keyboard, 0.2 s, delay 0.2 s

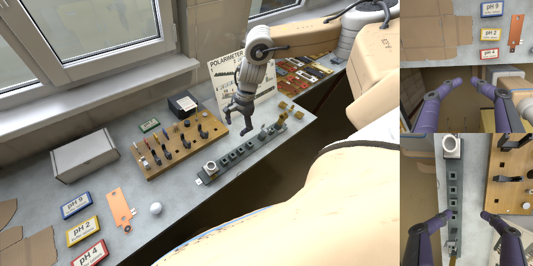R 139 503 431, -3 100 -3, -58 1 82, 54, tips 0 -35 146, 0 35 146. L -417 406 -55, 1 100 -1, 82 0 58, 14, tips 0 16 146, 0 -15 147. Base. Head -35 51. Camera 654, 0 78 62, 100 0 0

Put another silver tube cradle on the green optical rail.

R> a46 r1 s15 j1
